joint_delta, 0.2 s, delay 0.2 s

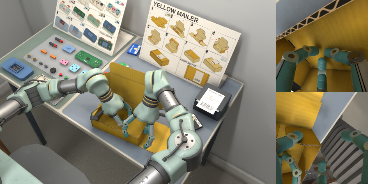R joints 94 21 -99 76 -107 124 10, 475 -116 76, -45 -1 -89, -89 -2 45, 82, tips 0 -49 147, 42 24 146, -42 24 147. L joints 60 20 -57 97 -142 103 132, 523 -10 20, 9 -47 -88, -16 87 -48, 14, tips 0 13 144, 13 -7 147, -14 -8 147. Torso joints 291. Base. Camera 24 -425 1015, 52 36 -78, 57 -82 0

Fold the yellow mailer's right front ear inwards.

R472585570772359352703499t500502499i500500500m499500500 L494501497495499498497518t500527508i500500500m500500501 B500500500
